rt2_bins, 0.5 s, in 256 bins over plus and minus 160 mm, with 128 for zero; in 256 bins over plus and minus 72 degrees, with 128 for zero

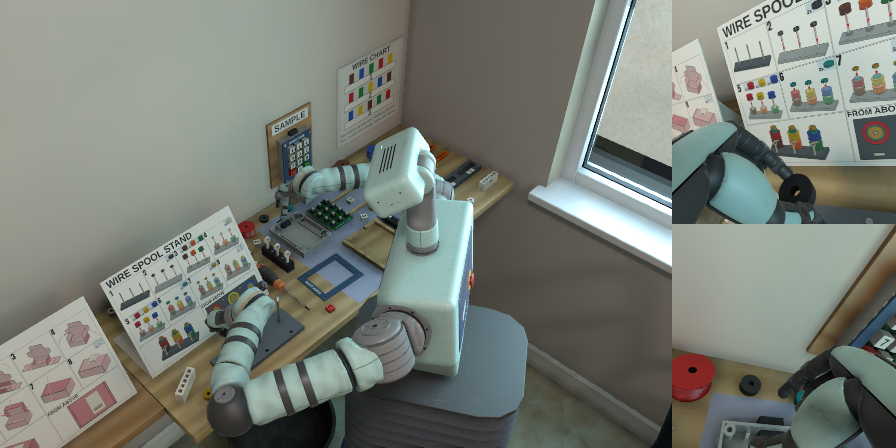R 509 -423 89, 26 17 -95, 53 -85 0, 27, tips 13 12 104, 13 66 106, 6 37 62. L 484 78 134, 6 -30 -95, -99 -17 0, 15, tips 13 -20 105, 13 -58 105, 5 -37 56. Base. Camera -47 1045 1441, 19 -72 -67, -97 -25 0

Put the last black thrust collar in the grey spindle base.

0 173 100 116 128 128 96 170 128 128 128 128 128 128 128 128 128 128 128 128 128 128 128 255 128 128 128 128 128 128 128 128 128 128 128 128
